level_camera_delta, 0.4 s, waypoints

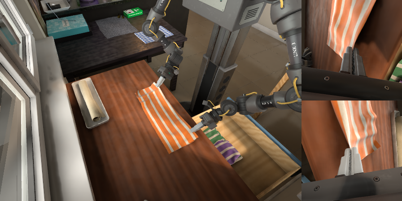R 39 776 798, -55 62 -56, -56 -77 -31, 2. L 217 776 460, -74 63 -23, 56 77 30, 2. Camera 1606, -1 76 65, 100 1 0

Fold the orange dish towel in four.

R507506504498500503515 L507507504499500502515
